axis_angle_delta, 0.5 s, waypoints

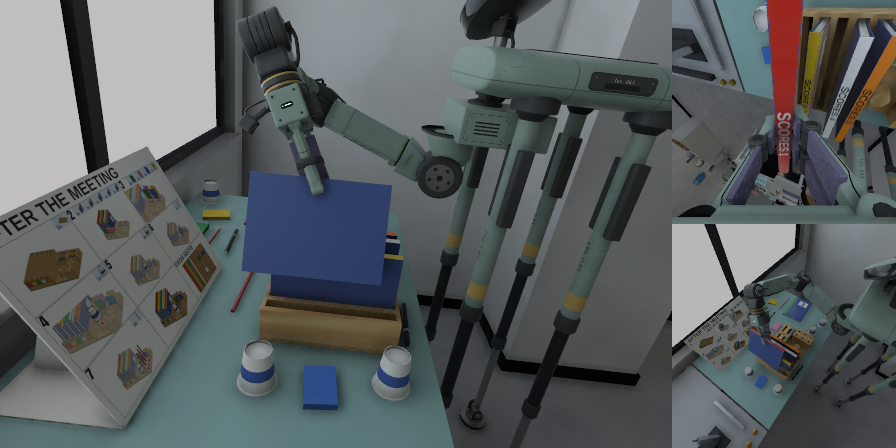R 507 386 1066, -44 34 -83, -2 -93 -37, 16. Base. Camera 460 983 1269, 1 -91 -41, -99 -6 10

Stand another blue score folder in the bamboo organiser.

position: -4.0 3.2 -5.7; rotation: -0.99 -0.07 0.08 21.0; gripper: 0.8
base: 0.0 0.0 0.0
